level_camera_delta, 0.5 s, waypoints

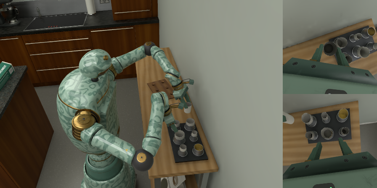R 122 859 807, 36 93 7, 17 1 -99, 55. L 228 882 1003, 43 88 -23, -47 0 -88, 42. Base. Camera 1028, -4 62 79, 100 6 0

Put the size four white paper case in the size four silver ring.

R460501345499510501500 L509501324499526499498 B500500500
